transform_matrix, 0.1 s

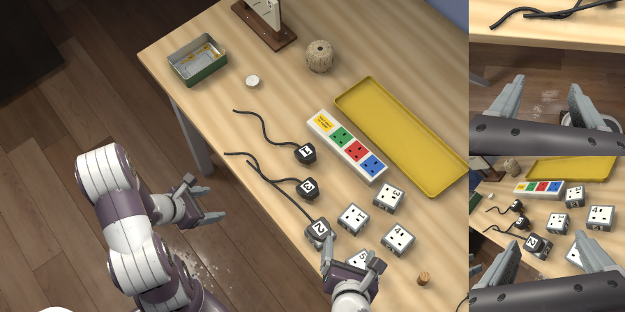R 420 65 144, 50 66 -56, 64 -72 -27, 82. L 241 372 21, 66 2 -75, -2 -100 -5, 66. Camera 151 -188 1293, 14 45 -88, 85 -51 -12
right matrix: 0.582 0.642 0.499 0.420 0.223 -0.716 0.661 0.065 0.782 -0.274 -0.560 0.144; gripper: 0.082
left matrix: 0.755 -0.019 0.656 0.241 -0.046 -0.999 0.024 0.372 0.655 -0.048 -0.754 0.021; gripper: 0.066

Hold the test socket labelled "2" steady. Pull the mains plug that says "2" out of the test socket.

right matrix: 0.706 0.571 0.419 0.380 0.254 -0.757 0.602 0.092 0.661 -0.319 -0.679 0.147
left matrix: 0.737 -0.261 0.624 0.251 -0.331 -0.944 -0.004 0.360 0.590 -0.204 -0.781 0.044
